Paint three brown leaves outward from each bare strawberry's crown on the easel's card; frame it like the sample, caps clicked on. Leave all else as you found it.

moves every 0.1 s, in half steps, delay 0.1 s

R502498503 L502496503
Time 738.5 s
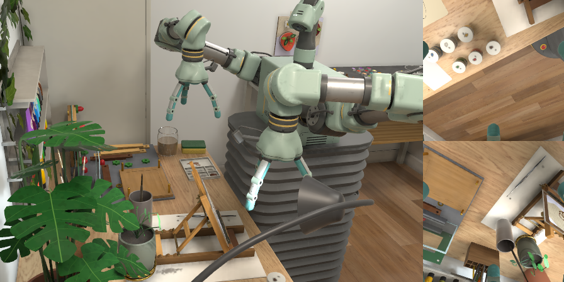C524 R491609548500600500530500405142t500418647i571541647m429541647e470568612 L541617454500600500470500595142t500582647i571459647m429459647e612557449

R502494503 L502492503
R502482503e501484497 L502482503e496484498
R501464502e501468497 L501464502e496468498
R501446502e501450497 L501446502e496450501
R502436503e503442498 L502436503e497442502
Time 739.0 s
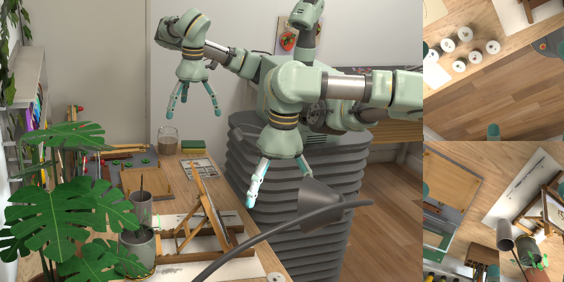C524 R491606548500600500530500405142t500418647i571541647m429541647e471565612 L541615454500600500470500595142t500582647i571459647m429459647e612555449

R502438503e502444499 L502438503e497442502
R502442503e502446499 L502440503e496446501
R501450502e499452498 L501448502e494450499
R499452503e499454498 L501452502e496452498
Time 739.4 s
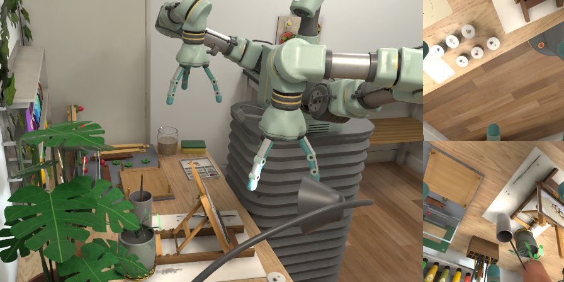C524 R491595548500600500530500405142t500418647i571541647m429541647e471555612 L541604454500600500470500595142t500582647i571459647m429459647e612545450

R499450503e499452498 L501450502e496450498
R502448503e499450498 L502446503e496450498
R502450503e499452498 L502448503e496450498
R503460505e496460498 L502458503e496458493
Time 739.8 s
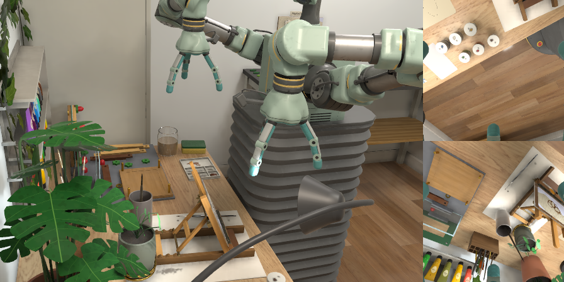C524 R491587547500600500530500405142t500418647i571541647m429541647e471547612 L541596454500600500470500595142t500582647i571459647m429459647e612536449

R502476503 Le496474493
hold
hold
hold
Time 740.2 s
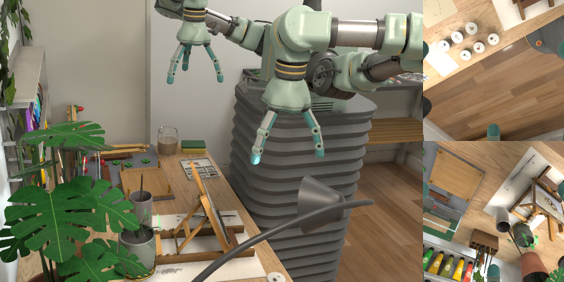C524 R491582548500600500530500405142t500418647i571541647m429541647e470541612 L541591454500600500470500595142t500582647i571459647m429459647e612531449

hold
hold
hold
B498503508
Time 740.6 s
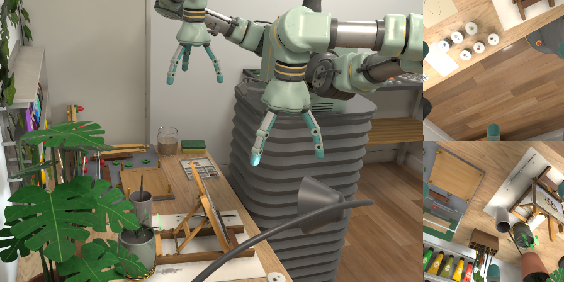C524 R491582547500600500530500405142t500418647i571541647m429541647e470541612 L541591454500600500470500595142t500582647i571459647m429459647e612531449

L502496503 B495509524
B491517544
B487523559
B485527568
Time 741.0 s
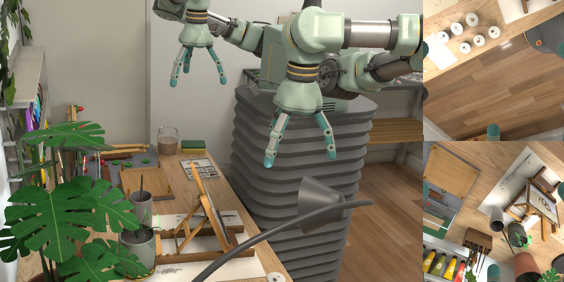C524 R494582541501600500535499406142t500418647i571541647m429541647e471541603 L550590451501600500465500594142t500582647i571459647m429459647e622531448

B484528570
B485526567
B487522557
B491515542
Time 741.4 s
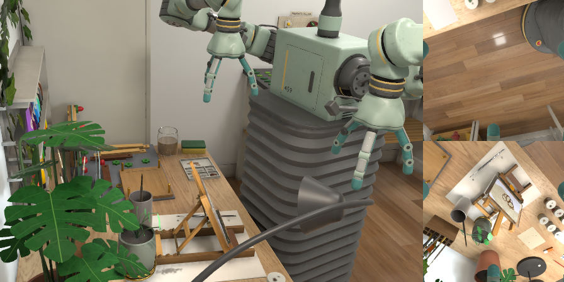C524 R515582516500600501552501415142t500418647i571541647m429541647e479541574 L587591437500600501448499585142t500582647i571459647m429459647e656531450

B496508522
hold
hold
hold
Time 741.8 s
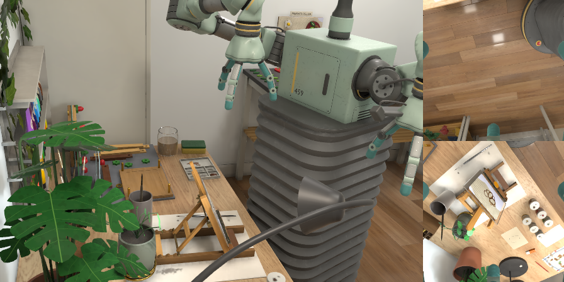C524 R523582509500600500559500419142t500418647i571541647m429541647e482542564 L601591436500600500441500581142t500582647i571459647m429459647e668530453

hold
hold
hold
hold
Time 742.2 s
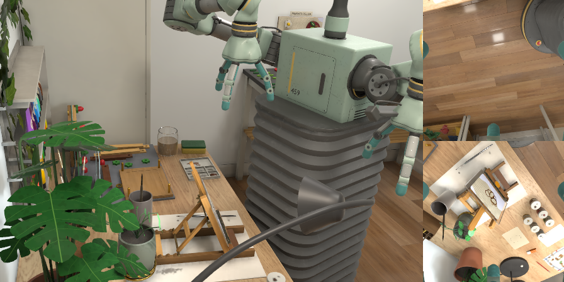C524 R522582508500600500559500419142t500418647i571541647m429541647e483541563 L600591436500600500441500581142t500582647i571459647m429459647e669531453

hold
hold
hold
hold
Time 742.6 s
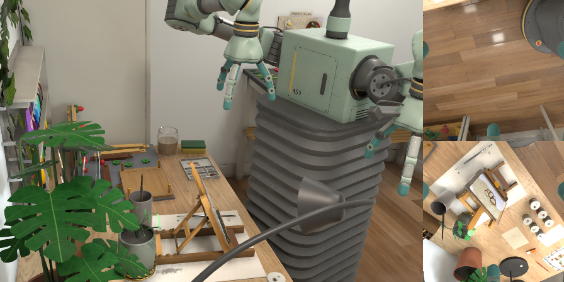C524 R522582508500600500559500419142t500418647i571541647m429541647e483541563 L600591436500600500441500581142t500582647i571459647m429459647e668531453

hold
E489499
E465498
R499498504 E431495
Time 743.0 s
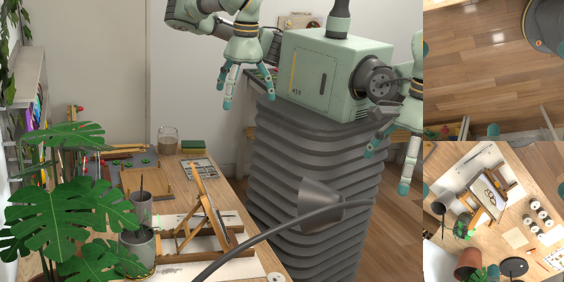C524 R523582508500600500559500419142t500418647i571541647m429541647e483541563 L600591436500600500441500581142t500582647i571459647m429459647e668531453

E396493
E369491
E355490
E356491
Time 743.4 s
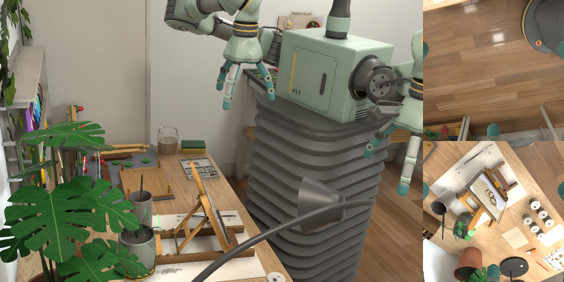C524 R522582508500600500559500419142t500418647i571541647m429541647e482541563 L600591436500600500441500581142t500582647i571459647m429459647e668531453

E373492
E403494
E440496
hold
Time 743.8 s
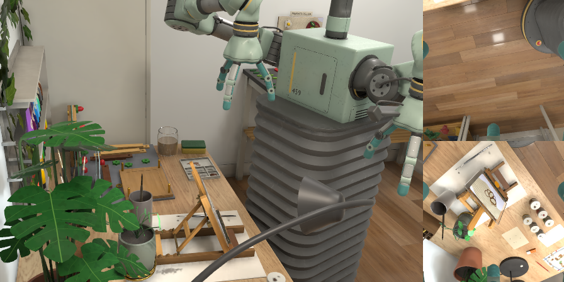C524 R522582508500600500559500419142t500418647i571541647m429541647e483541563 L600591436500600500441500581142t500582647i571459647m429459647e668531453

hold
hold
hold
hold
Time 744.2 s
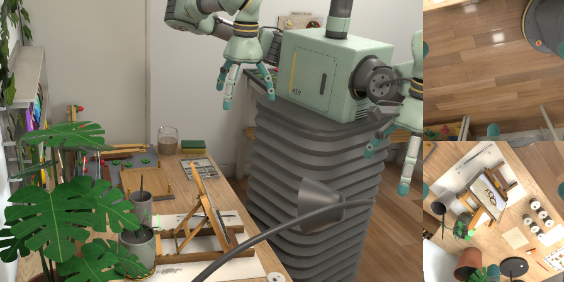C524 R522582508500600500559500419142t500418647i571541647m429541647e483541563 L600591436500600500441500581142t500582647i571459647m429459647e668531453

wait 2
L503500505500498500500
L507506504504490501500
L513516506508482502500e511536487
L516528509514470502500e519558481
L517540514518462504500e521578475
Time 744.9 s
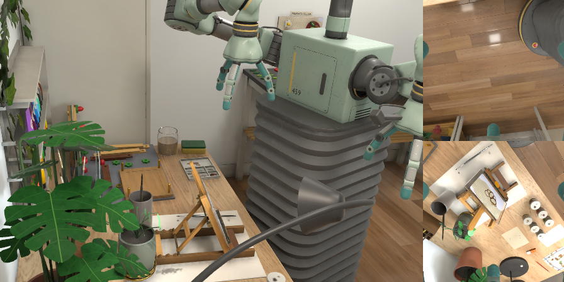C524 R522582509500600500559500419142t500418647i571541647m429541647e483541563 L601592436499600503436497577142t500582647i571459647m429459647e670533453

L515550519523456501500e517592472
L506556527527452500500e510606468
L495562536530452497500e498622461
L480564544532452493500e482626458
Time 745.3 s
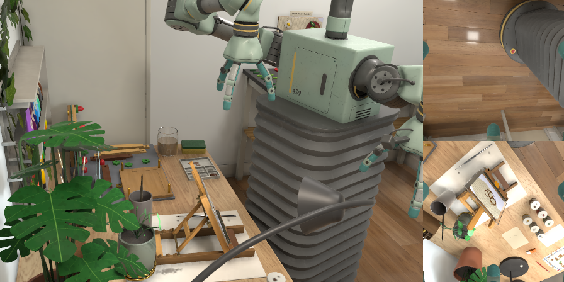C524 R523582508500600500559500419142t500418647i571541647m429541647e483541563 L603602440495598517418486556142t500582647i571459647m429459647e673548448

L467562550533454490500
Re501502496 L455558555533458483500e443630454
L446548558530464480500e424628455
L438538562524470478500e411612457
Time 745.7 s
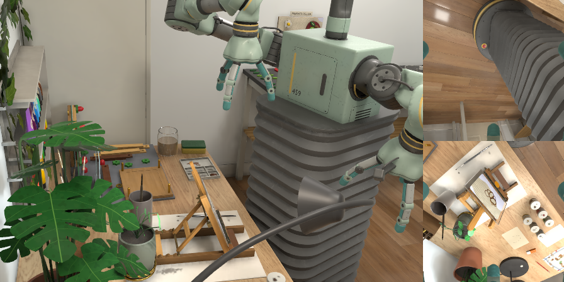C524 R522582508500600500559500419142t500418647i571541647m429541647e483542563 L597613448495594535405484528142t500582647i571459647m429459647e669569442

L434528563518476476500e401594462
L439516560514480477500e399572469
L443506553509484478500e401556474
L454502546506488481500
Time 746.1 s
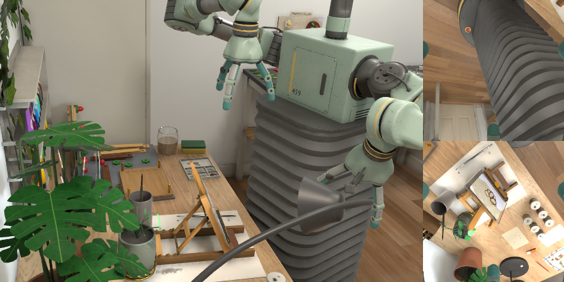C524 R522582508500600500559500419142t500418647i571541647m429541647e483542563 L586617459502589545401496513142t500582647i571459647m429459647e653587435

L462500538502492486500
L474498527501494490500
L486496517
hold
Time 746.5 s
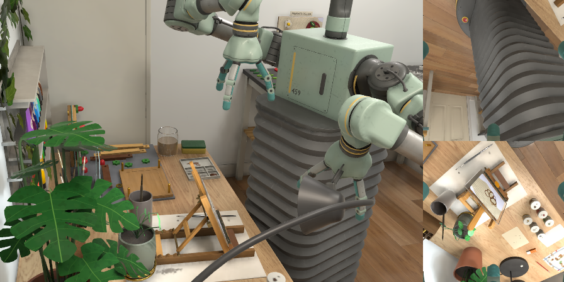C524 R522582508500600500559500419142t500418647i571541647m429541647e483541563 L579618465508588547400505507142t500582647i571459647m429459647e640593432

L501496504
hold
hold
hold
hold
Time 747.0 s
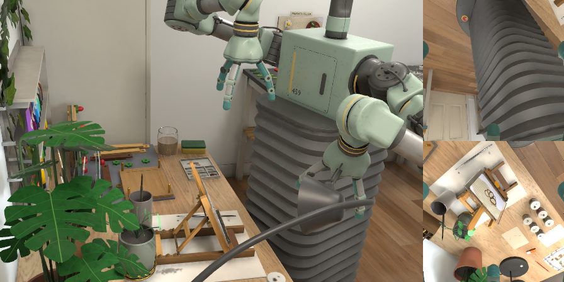C524 R522582508500600500559500419142t500418647i571541647m429541647e483541563 L579618465508588547400505507142t500582647i571459647m429459647e639593432

hold
L500496506
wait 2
L503496505
hold
